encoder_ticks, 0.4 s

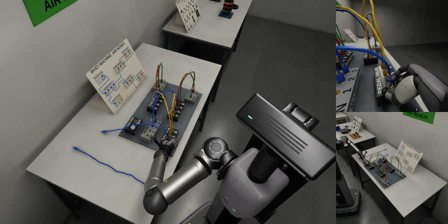R joints 81 -5 -48 128 63 -12 129, 53 -469 47, -17 -73 -67, -98 20 4, 1, tips 20 30 90, 15 51 91, 6 38 53, -8 37 48. Torso joints 821. Base. Camera 511 87 1118, -41 -51 -76, -80 59 4
2975,1996,1498,3504,2765,1908,3513,1,20,30,90,15,51,91,6,38,53,-8,37,48,821,0,0,2048

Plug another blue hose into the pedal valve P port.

2957,1995,1497,3484,2769,1893,3527,0,19,55,71,21,25,71,6,38,53,-8,37,47,820,0,0,2048
